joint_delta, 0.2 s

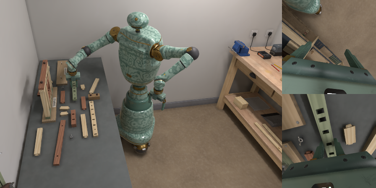R joints 60 34 -51 81 99 -122 21, 546 -258 871, 0 -1 -100, -82 57 0, 31. L joints -3 116 -22 129 107 -57 51, 310 422 928, 0 0 -100, 0 100 0, 110. Torso joints 325. Base. Camera 1452 1150 2021, -64 -49 -60, -65 76 7

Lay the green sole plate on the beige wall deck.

R501562515533545483488490 L500500500501499500501500 B500500500
